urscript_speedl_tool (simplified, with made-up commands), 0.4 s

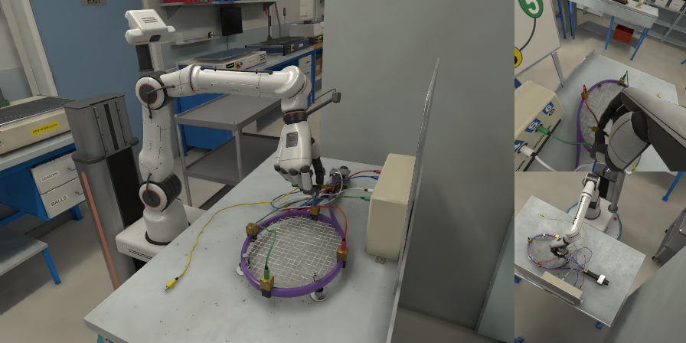R 149 464 824, 40 91 13, -40 30 -86, 0, tips 25 53 154, 26 77 157, 9 64 88, -15 61 79, -31 60 72. Base. Camera 619, -2 44 90, 100 5 0

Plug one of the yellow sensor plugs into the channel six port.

speedl(in_tool([0.039, -0.004, 0.049, 0.00, 0.01, 0.09]), a=5)
rq_move(255)
set_thumb([0.000, 0.000, 0.000])
set_index([0.000, 0.000, 0.000])
set_middle([0.000, 0.000, 0.000])
set_ring([0.000, 0.000, 0.000])
set_little([0.000, 0.000, 0.000])
set_base([0.000, 0.000, 0.000])
